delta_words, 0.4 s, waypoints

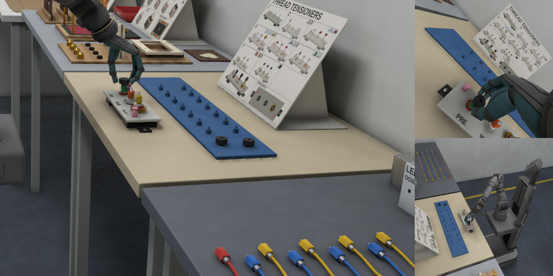R -171 400 1644, 0 100 0, 95 0 32, 26, tips 13 20 105, 20 59 106, 5 59 105. Base. Camera 470, 3 31 95, 100 -8 0

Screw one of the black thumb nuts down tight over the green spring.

R right 1 ccw 53 open 1t500500500i500500500m500500499 B500500500
